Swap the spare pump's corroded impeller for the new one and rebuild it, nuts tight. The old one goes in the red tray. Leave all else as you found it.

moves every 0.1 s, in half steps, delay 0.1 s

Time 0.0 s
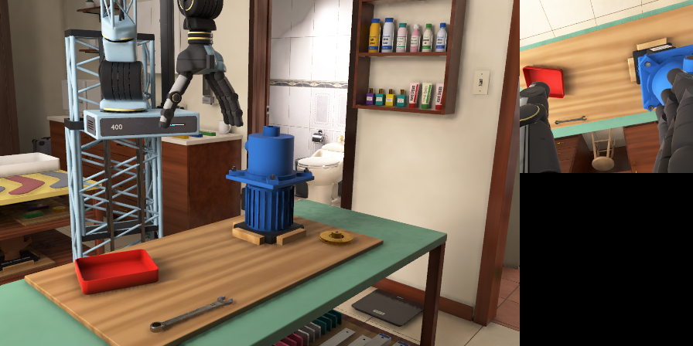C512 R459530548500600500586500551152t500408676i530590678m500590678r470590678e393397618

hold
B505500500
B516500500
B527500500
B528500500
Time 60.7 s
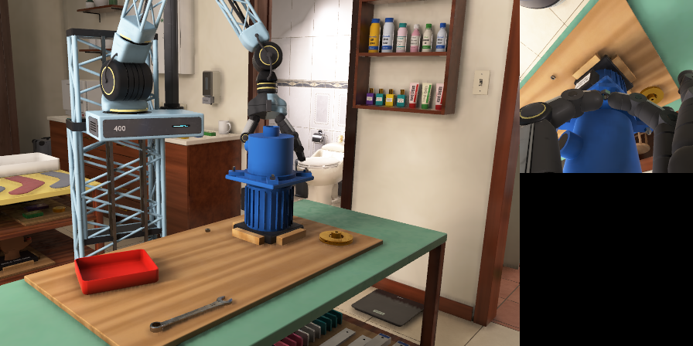C512 R502561594503599483600498505005t500483658i530602673m500512660r470595676e431401621

R503590538501518494500
R508596524501518494500t500504497i500498501e586546508
R511594514500516493500i500499500m500495497e587550510
R510590510500514493500r500501500e588552522
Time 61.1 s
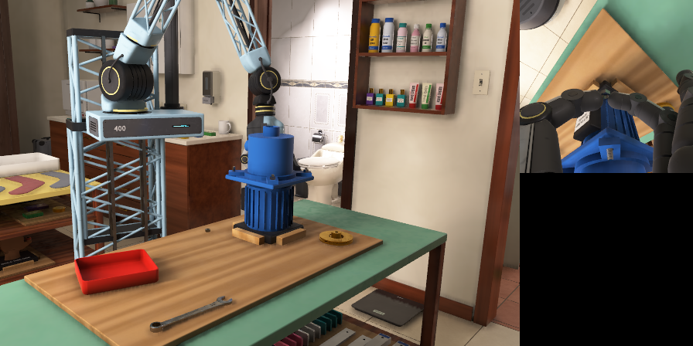C512 R503579603505598483599493491005t500483658i530600674m500512661r470595676e447408623

R510584510500512493500t500504498r500502499e589552536
R510578510500512493500i500499500e587554550
R506566508499510496500
R504552505499506498500r500502499
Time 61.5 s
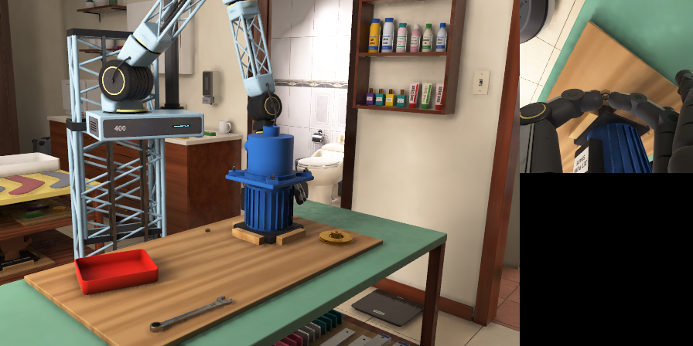C512 R505598605508598483598489482005t500484658i530599674m500512661r470596675e465420629

R503536500499504498500r500502499
R502524499i500501500r500502499
R500512500r500502499
R500504500
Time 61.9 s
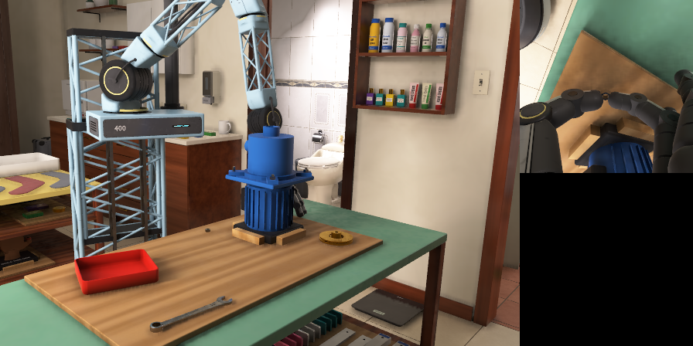C512 R506606606508598482597488478005t500484658i530598675m500512661r470598675e475427637

hold
hold
hold
hold
hold
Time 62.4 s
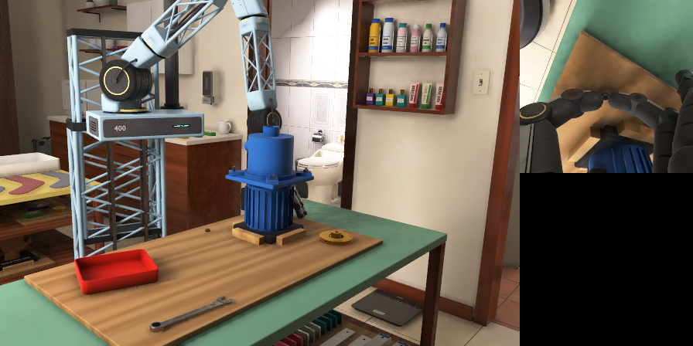C512 R506607606508598482597488478005t500484658i530599675m500512661r470599674e476427638

R501500502
hold
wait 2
R499498498t500502498m500496498
R500496500t500501500m500499500
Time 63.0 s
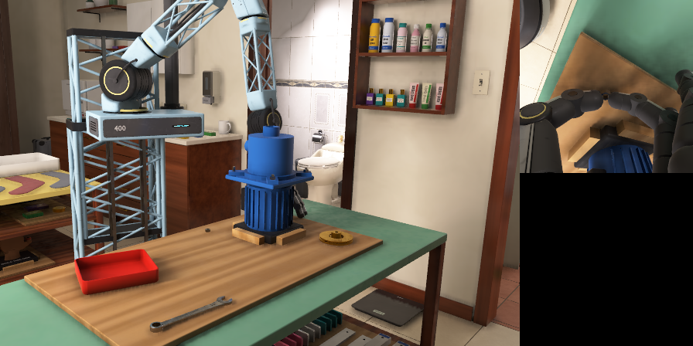C512 R506607606508598482597488478005t500484658i530599675m500512661r470599674e476427639

R498496501t500499500m500501500
R498494501
R500486500t500498500m500502500
R504474495500502500500t500496500i500509495m500505500r500510495
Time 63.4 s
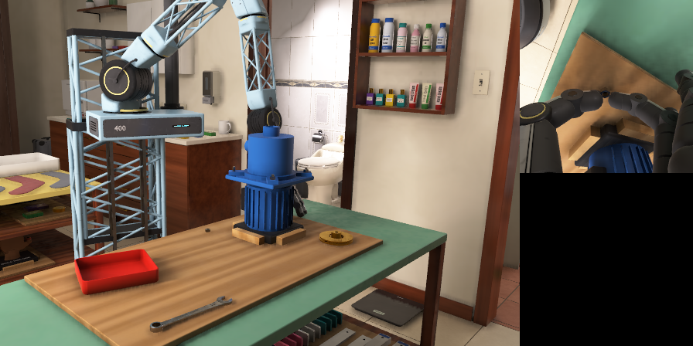C512 R506606606508598482597488478006t500483658i530599675m500513661r470599674e475427638

R516458488498510501500t500498500i500516490r500517490
R530444480497520502500i500516490r500519488e449470448
R546432471498530504500i500515490m500501500r500515489e450474450
R555426464498538507500i500511491r500510492e462482456
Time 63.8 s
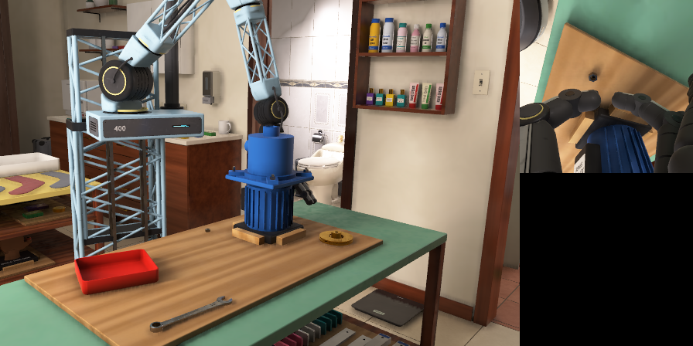C512 R510596603505598480594488469013t500481658i530614666m500517661r470616664e467421631

R563424461498542507500i500508493r500506495e474490465
R567424460498542507500r500504497
R561422457496542508500
R554420455496542508500
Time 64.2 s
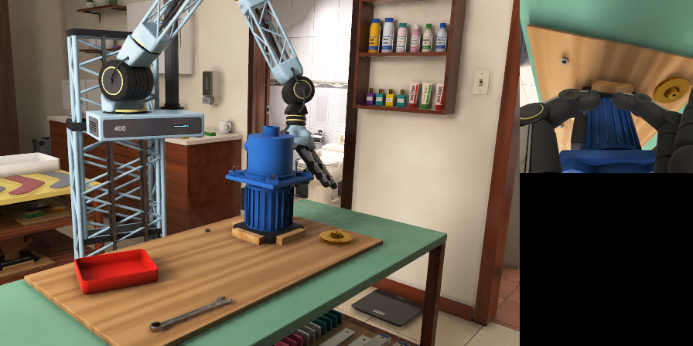C512 R523580594494597478581492442013t500481658i530620661m500517661r470624657e461419623

R540418450499544508500i500505496r500501499
R529418446499544508500
R513426438499546508500i500505496
R500438433498548511500i500502498
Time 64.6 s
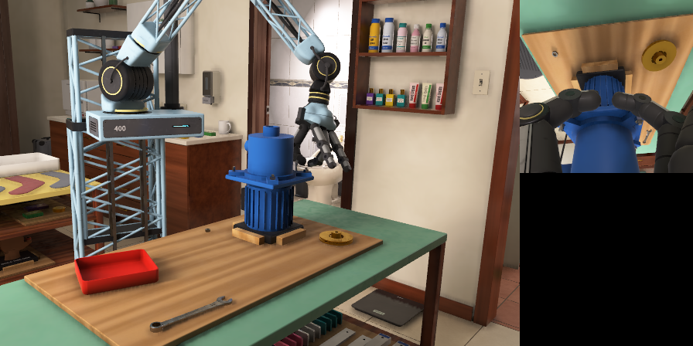C512 R531563584482596481559495420013t500481658i530624658m500517661r470623658e460419622

R488464427501548512500
R483492423501548512500
R483512433502540509500i500502498
R487516452499530506500
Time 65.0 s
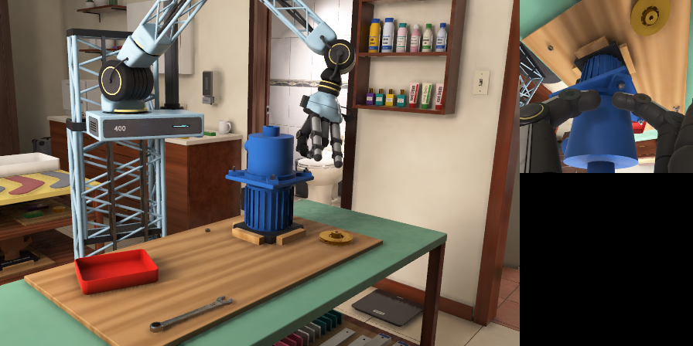C512 R528557569469595490528499404013t500481658i530623659m500517661r470623658e462423616

R492512476500516503500
hold
hold
hold
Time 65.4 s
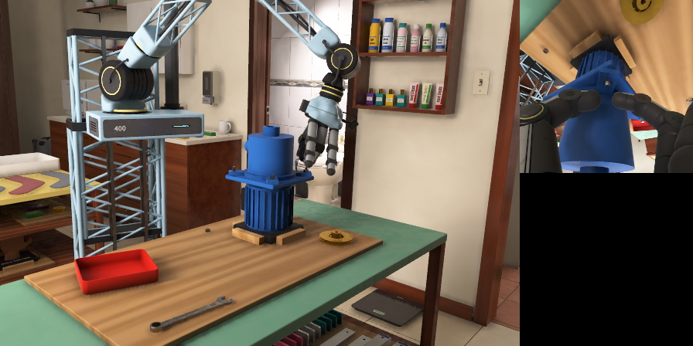C512 R527559565467594494519500402013t500481658i530623659m500517661r470623658e465428612

R490512497
R484524495
R484524495498500501500
R490514497
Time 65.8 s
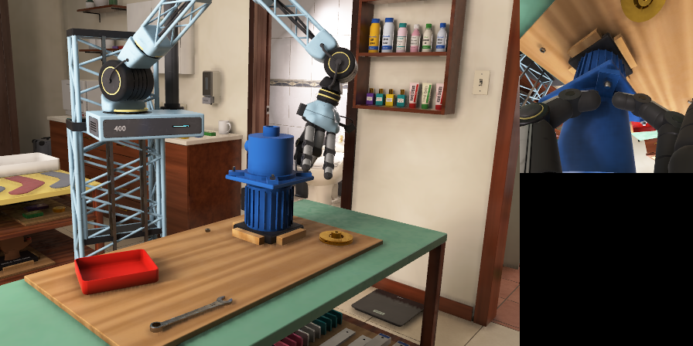C512 R524562564466594494519500402013t500481658i530623659m500517661r470623658e465428611

R493512508
R494512515
R508508514
R524502512
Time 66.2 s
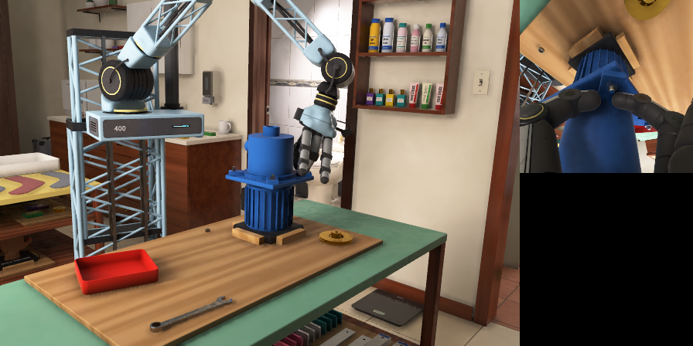C512 R523565566466594493519500402013t500481658i530623659m500517661r470623658e465428612

R534502512e513516498
R535502514m500499499
R529502496m500496498
R515502474m500494498
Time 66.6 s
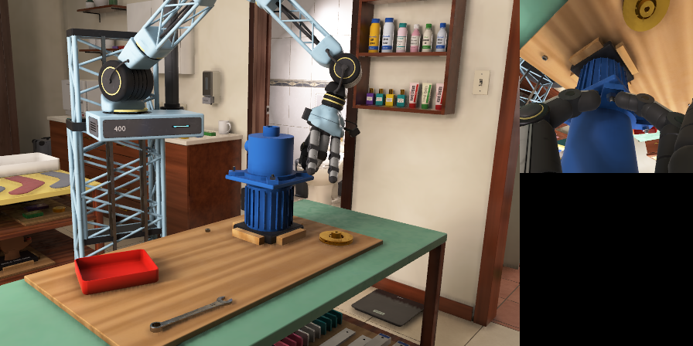C512 R529565567466594493519499402017t500481658i530623659m500521661r470623658e467431612

R492500466
R473500477m500499500
R461500481
R460500483m500501500
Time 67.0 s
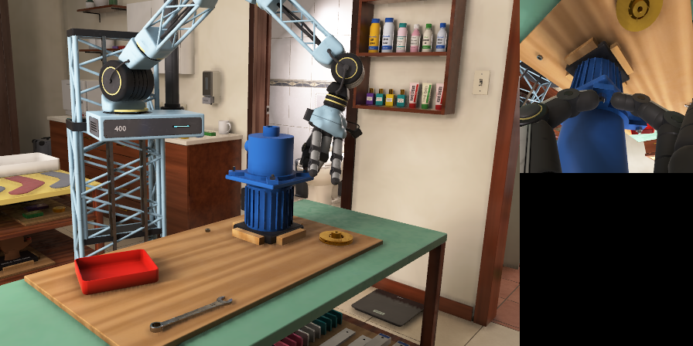C512 R528565563466594493519500402014t500478658i530623659m500516660r470623658e468432610

R470502500t500504499
R485502531
R507500537
R525500524
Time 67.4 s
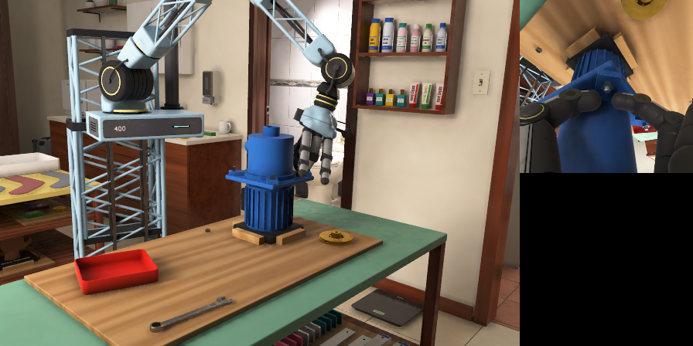C512 R523565565466594493519500402012t500481658i530623659m500517660r470623658e465429611

R534500512t500499500
R538502514m500499500
R532504496m500496499
R515502474m500494498
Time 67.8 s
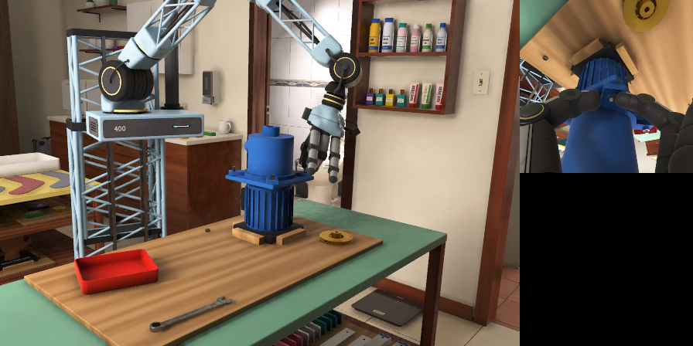C512 R530565567466594493519499402017t500481658i530623659m500522662r470623658e468430612

R492500466
R473498477
R463498480m500501500
R461500481m500501500
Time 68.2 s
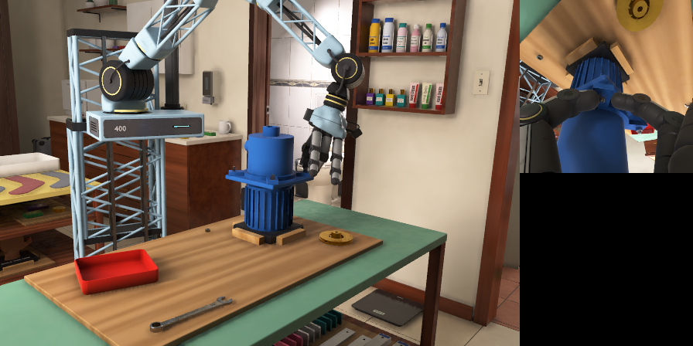C512 R528564563466594493519500402015t500478658i530623659m500516660r470623658e468432610

R468502501t500504499
R484500529t500505499
R509498538
R526500525t500501500
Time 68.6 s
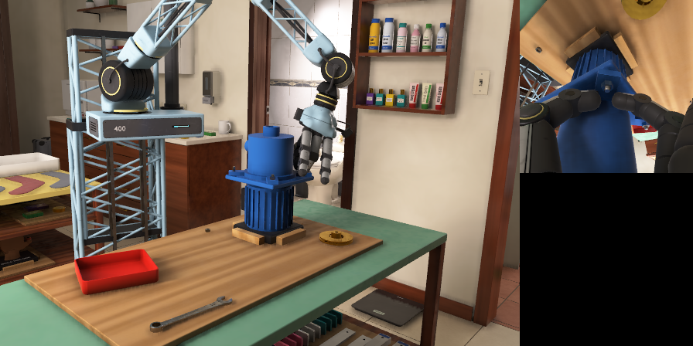C512 R523564565466594493519500402012t500481658i530623659m500517660r470623658e465428611

R534502512t500499500
R538502514m500498500
R532504496
R517502472m500493498e506520478
